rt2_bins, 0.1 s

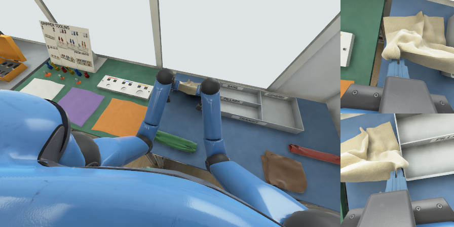R 606 -28 140, 52 0 -85, 0 -100 0, 3. L 606 161 140, 52 0 -85, 1 -100 1, 3. Base. Camera 95 20 727, 49 15 -86, 29 -96 0

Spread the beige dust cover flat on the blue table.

0 125 125 134 128 118 128 255 125 126 134 128 117 128 251 128 128 128
